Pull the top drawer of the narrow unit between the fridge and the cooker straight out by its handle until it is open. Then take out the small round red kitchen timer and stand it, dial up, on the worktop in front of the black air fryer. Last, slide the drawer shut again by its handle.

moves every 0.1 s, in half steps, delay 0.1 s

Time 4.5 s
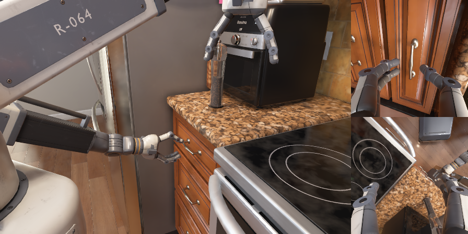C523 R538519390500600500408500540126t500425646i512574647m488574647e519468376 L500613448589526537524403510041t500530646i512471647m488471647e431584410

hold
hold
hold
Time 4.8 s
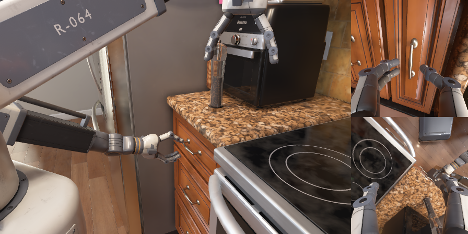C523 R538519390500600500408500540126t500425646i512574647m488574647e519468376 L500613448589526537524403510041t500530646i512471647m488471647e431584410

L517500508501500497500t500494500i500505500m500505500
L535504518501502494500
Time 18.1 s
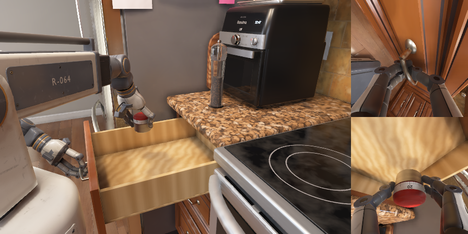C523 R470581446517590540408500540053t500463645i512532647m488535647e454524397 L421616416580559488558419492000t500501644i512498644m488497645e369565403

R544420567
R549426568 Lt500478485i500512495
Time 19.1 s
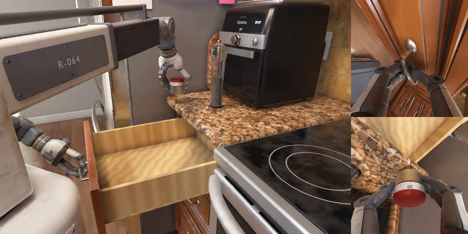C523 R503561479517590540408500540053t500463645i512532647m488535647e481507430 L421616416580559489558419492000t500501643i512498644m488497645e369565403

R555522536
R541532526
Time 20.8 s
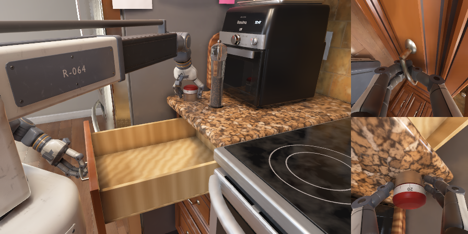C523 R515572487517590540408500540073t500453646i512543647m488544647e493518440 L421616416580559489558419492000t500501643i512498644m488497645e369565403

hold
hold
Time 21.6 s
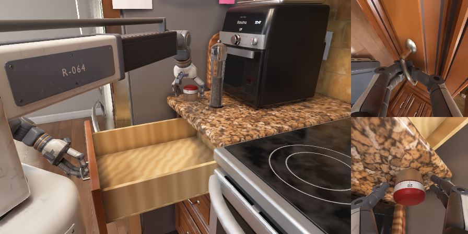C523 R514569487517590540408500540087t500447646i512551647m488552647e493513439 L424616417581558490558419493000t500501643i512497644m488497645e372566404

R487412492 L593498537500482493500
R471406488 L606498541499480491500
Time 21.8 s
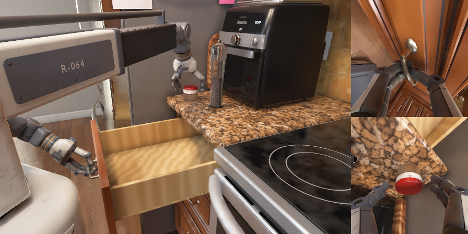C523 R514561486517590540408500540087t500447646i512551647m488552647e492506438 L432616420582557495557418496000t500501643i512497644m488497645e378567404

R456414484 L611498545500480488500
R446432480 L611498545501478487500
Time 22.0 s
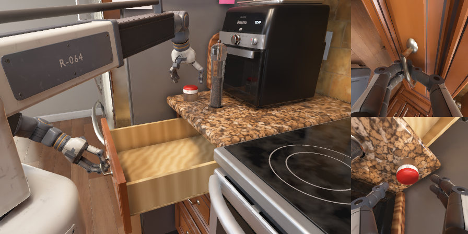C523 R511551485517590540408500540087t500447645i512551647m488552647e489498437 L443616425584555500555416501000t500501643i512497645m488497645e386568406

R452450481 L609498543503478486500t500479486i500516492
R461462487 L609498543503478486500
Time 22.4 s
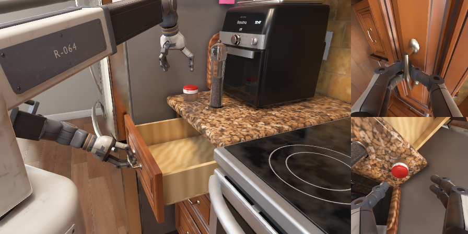C523 R501542482517590540408500540087t500447645i512551647m488552647e481491434 L465615434587547514547412507000t500500643i512497645m488498645e404574409

L607498543505480482500
L606498541505480482500
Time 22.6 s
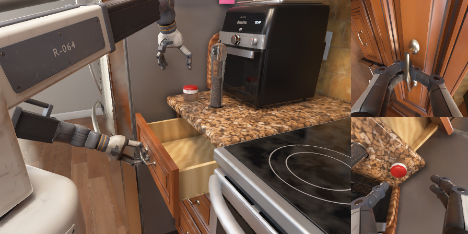C523 R501541482518590540408500540087t500447645i512551647m488552647e481491434 L473615438588543519542410509000t500500643i512497645m488498645e408575409

L604498539505482482500
L599498538505486482500
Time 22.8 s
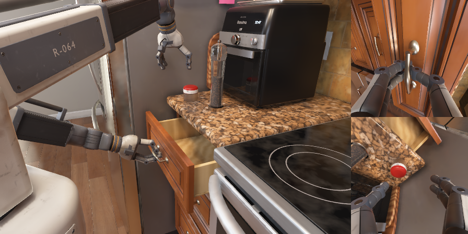C523 R501541482517590540408500540087t500447646i512551647m488552647e481491434 L484615442589538526536407510000t500500643i512497645m488498645e417579410

L591496534505490485500
L580496531506494487500
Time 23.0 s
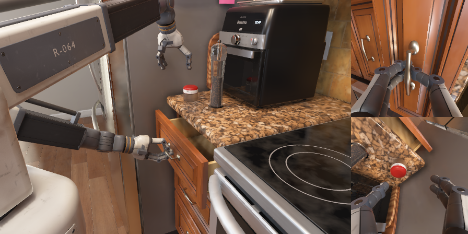C523 R501541482517590540408500540087t500447645i512551647m488552647e481491434 L494615447589532531530405511000t500500643i512498645m488498645e426582412

L567498526504496488500
L554498520505498490500
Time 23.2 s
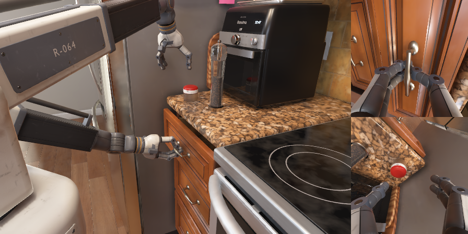C523 R501541482517590540408500540087t500447645i512551647m488552647e481491434 L505615451590526535525404509000t500500643i512498645m488498645e436586415

L542498513505498492500
L530498509
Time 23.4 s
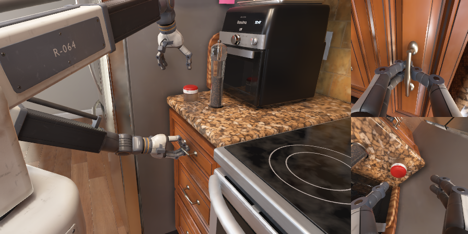C523 R501541482517590540408500540087t500447645i512551647m488552647e481491434 L509615453590524536522403509000t500500643i512498644m488498645e439587416

L515498505501500497500
hold
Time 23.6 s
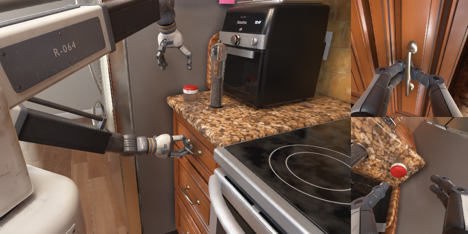C523 R501541482517590540408500540087t500447646i512551647m488552647e481491434 L512615454591522536520402508000t500500643i512499644m488498644e441588417

hold
hold
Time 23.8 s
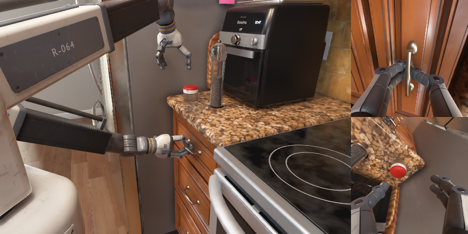C523 R500541482517590540408500540087t500447645i512551647m488552647e481491434 L512615454591521536520402508000t500500643i512499644m488498644e441589417

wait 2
R504500499
hold
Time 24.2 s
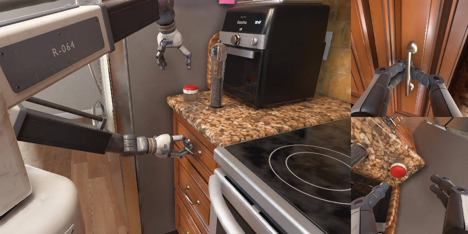C523 R500541482517590540408500540087t500447645i512551647m488552647e481491434 L512615454591521536520402508000t500500643i512499644m488498644e441589417

hold
hold
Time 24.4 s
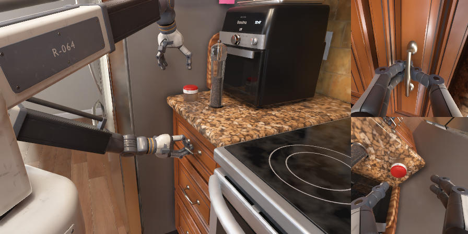C523 R501541482517590540408500540087t500447645i512551647m488552647e481491434 L512615454591521536520402508000t500500643i512499644m488498644e441589417

L503498501t500482489i500513493m500514493
L496498498t500497497i500500499m500500499
L493498497t500522503i500479503m500479503
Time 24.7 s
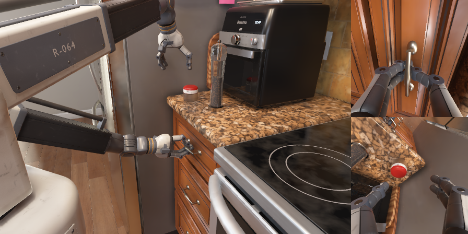C523 R501541482517590540408500540087t500447645i512551647m488552647e481491434 L512614454591521536520402508000t500500643i512498644m488498645e441589417

Lt500543503i500457502m500457502
L493498497t500541504i500460502
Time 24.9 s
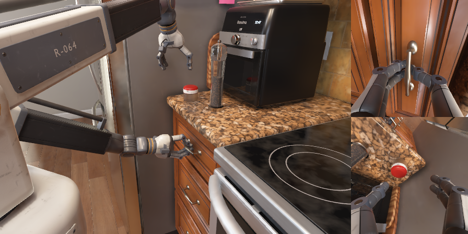C523 R501541482517590540408500540087t500447645i512551647m488552647e482491434 L511615454591521536520402508015t500512643i512481647m488480647e441589416

L498494497t500539502i500471499m500472499
L501492497t500539499i500487499
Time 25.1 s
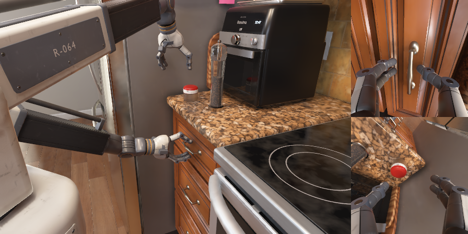C523 R501541482517590540408500540087t500447645i512551647m488552647e481491434 L509615453591521536520402508055t500530645i512458647m488458647e439589416

L502492499t500537497
L501492497500500500500t500532496
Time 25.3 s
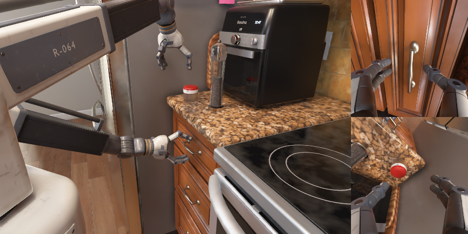C523 R501541482517590540408500540087t500447645i512551647m488552647e481491434 L509615453591521536519402508077t500547644i512453647m488453647e439589416

L495490496t500524497
L478488488t500513498
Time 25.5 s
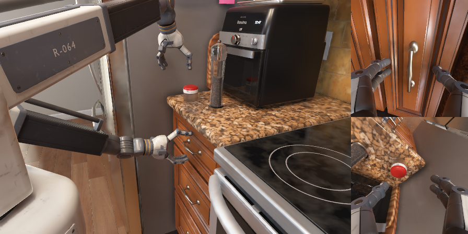C523 R501541482517590540408500540087t500447645i512551647m488552647e481491434 L509614453591520537519402507095t500566642i512453647m488453646e439589415

L455484482t500496502
L432474473t500483504
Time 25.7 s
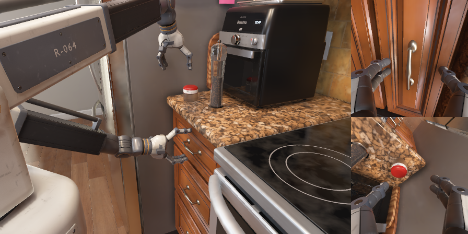C523 R501541482517590540408500540087t500447646i512551647m488552647e482491434 L505613451591521537519402508098t500568642i512453647m488453646e435587414

L423462469t500482504
L420458469t500487502
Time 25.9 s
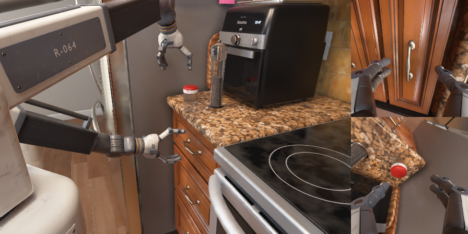C523 R501541482517590540408500540087t500447645i512551647m488552647e481491434 L497610448591521537519402508085t500555645i512453647m488453646e428584410

L425460470
L441468476
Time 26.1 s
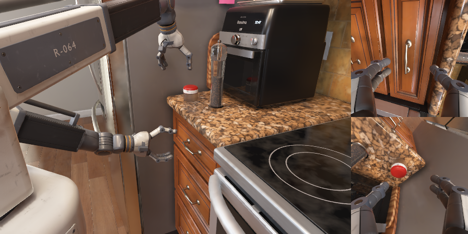C523 R501541482517590540408500540087t500447645i512551647m488552647e481491434 L489606445591521537519402508080t500550646i512453647m488453646e420580407

L460478483
L480488491
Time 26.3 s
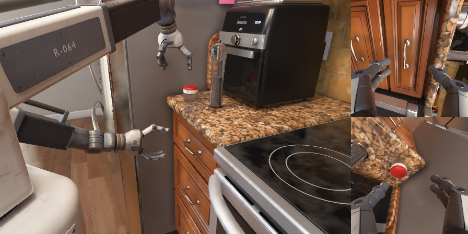C523 R501541482517590540408500540087t500447645i512551647m488552647e481491434 L485604443591521537520402508080t500549646i512453647m488453646e416577405

hold
hold
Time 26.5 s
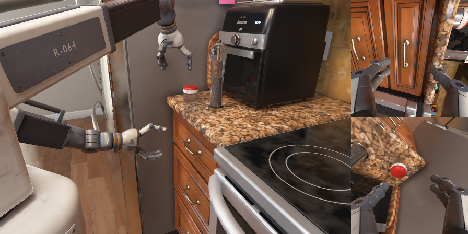C523 R501541482517590540408500540087t500447645i512551647m488552647e481491434 L484603443591521536519402508079t500549646i512453647m488453646e416577405

hold
hold
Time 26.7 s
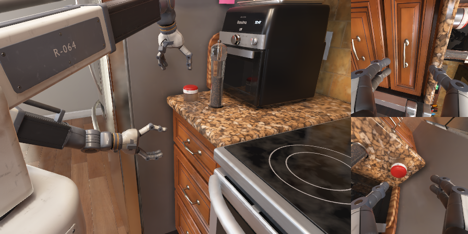C523 R501541482517590540408500540087t500447646i512551647m488552647e481491434 L484603443591521536519402508079t500549646i512453647m488453646e416577405

hold
hold
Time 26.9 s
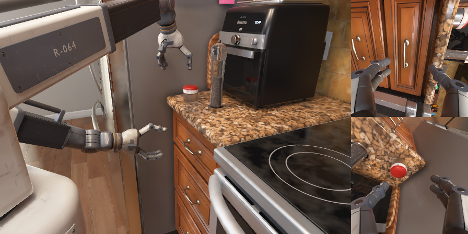C523 R501541482517590540408500540087t500447645i512551647m488552647e481491434 L484603443591521536519402508079t500549646i512453647m488453646e416577405

hold
hold
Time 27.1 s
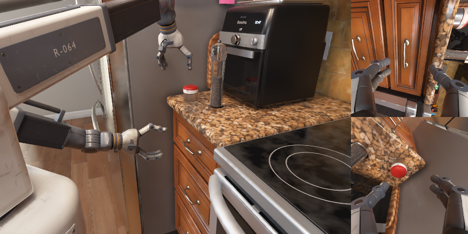C523 R501541482517590540408500540087t500447645i512551647m488552647e481491434 L484603443591521536519402508079t500549646i512453647m488453646e416577405

hold
hold
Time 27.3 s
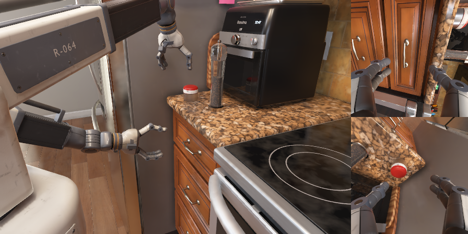C523 R501541482517590540408500540087t500447646i512551647m488552647e481491434 L484603443591521536519402508079t500549646i512453647m488453646e416577405

done
